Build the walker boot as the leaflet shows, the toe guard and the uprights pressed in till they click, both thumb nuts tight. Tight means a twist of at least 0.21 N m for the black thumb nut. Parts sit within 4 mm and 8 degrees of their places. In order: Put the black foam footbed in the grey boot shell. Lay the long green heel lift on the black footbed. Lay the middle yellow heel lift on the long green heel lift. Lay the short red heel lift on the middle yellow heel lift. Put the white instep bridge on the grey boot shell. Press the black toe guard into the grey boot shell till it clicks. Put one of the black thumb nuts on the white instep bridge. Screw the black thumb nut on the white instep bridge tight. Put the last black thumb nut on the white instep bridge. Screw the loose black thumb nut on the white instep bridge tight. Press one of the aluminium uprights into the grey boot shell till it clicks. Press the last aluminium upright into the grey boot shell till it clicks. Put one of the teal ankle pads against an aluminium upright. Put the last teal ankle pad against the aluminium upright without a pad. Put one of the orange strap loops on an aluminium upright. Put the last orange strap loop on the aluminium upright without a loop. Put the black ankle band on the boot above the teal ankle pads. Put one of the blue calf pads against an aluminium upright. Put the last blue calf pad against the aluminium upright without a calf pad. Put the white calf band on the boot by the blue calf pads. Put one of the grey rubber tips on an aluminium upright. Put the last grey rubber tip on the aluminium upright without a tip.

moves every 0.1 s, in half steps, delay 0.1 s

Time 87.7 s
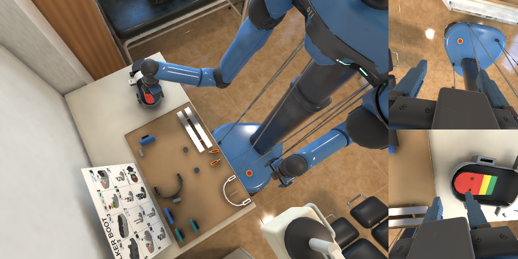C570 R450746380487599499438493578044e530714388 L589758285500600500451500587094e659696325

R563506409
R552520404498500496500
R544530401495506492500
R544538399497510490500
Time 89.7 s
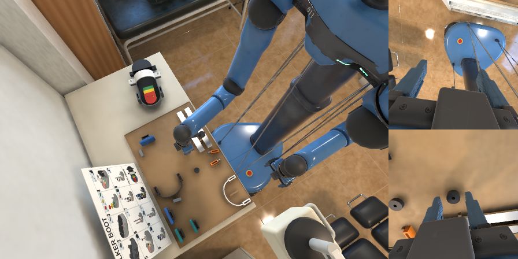C570 R487775322500600500450500587044e543716378 L589758285500600500451500587094e659696325

R500516500
hold
hold
R500500500500500500460
R500500500500500500460
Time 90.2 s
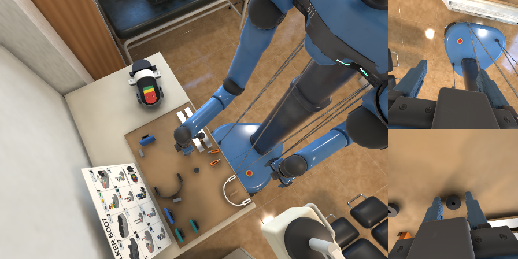C570 R487778322500600500450501587044e543716378 L589758285500600500451500587094e659696325

R500498500500500500460
hold
R500500500500500500460
hold
R500498500
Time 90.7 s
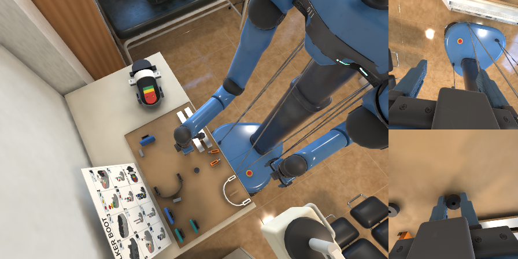C570 R487778322500600500450501587027e543716378 L589758285500600500451500587094e659696325

R500486500
R500472500
R500458500
R500452500
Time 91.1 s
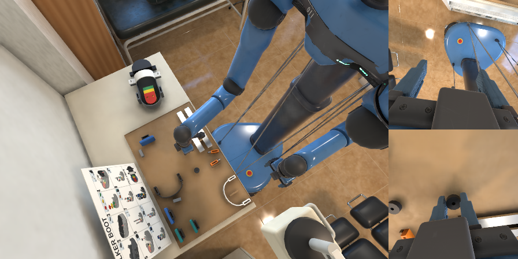C570 R487775321500600499450501587027e543716378 L589758285500600500451500587094e659696325

R500458500
R500470500
R500484500
hold
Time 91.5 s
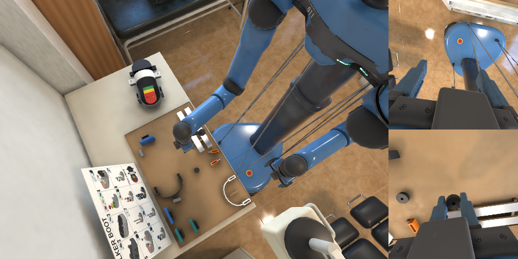C570 R487766322500600499450501587027e543716378 L589758285500600500451500587094e659696325

hold
R473500509500502500500
R444498520
R421496533500504500500
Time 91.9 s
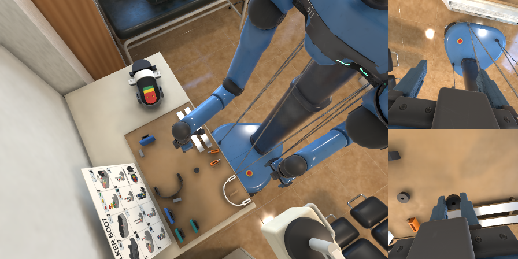C570 R484766322500600500451500587027e542716377 L589758285500600500451500587094e659696325

R406494542500506500500
R401492551500506502500
R402490559502506502500
R405488566502506502500
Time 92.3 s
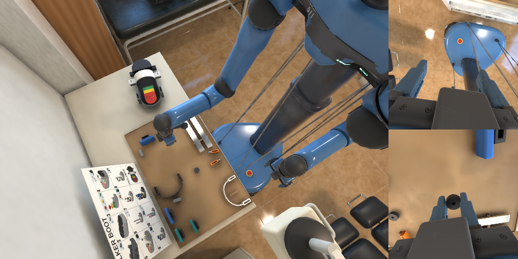C570 R465764331501600499454501589027e532713375 L589758285500600500451500587094e659696325

R407486572500506502500
R412484580500506500500
R418484583502506500500
R425484588502506502500
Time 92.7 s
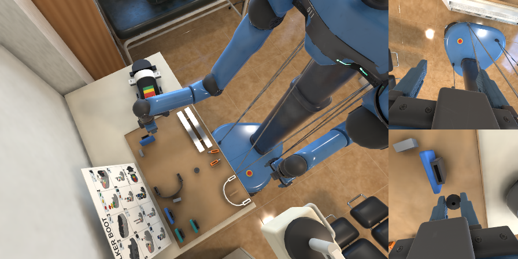C570 R444762347501600499458501591027e518709376 L589758285500600500451500587094e659696325

R430482594500506502500
R436480597
R442480601500504500500
R449480604502506500500
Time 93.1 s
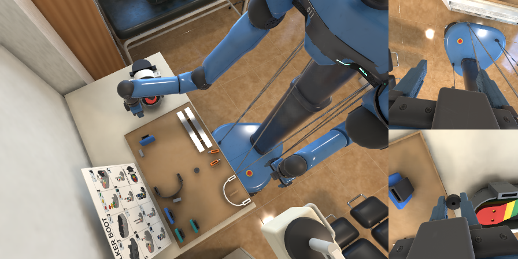C570 R428758368500600499462501592027e507703382 L589758285500600500451500587094e659696325

R453478606502506502500
R461476607500506502500
R467476608500506500500
R473478605
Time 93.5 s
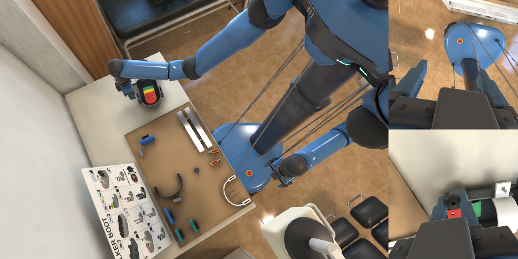C570 R418753391500600499466501594027e498697391 L589758285500600500451500587094e659696325

R480480599502504500500
R488484574
R493488545
R496494521
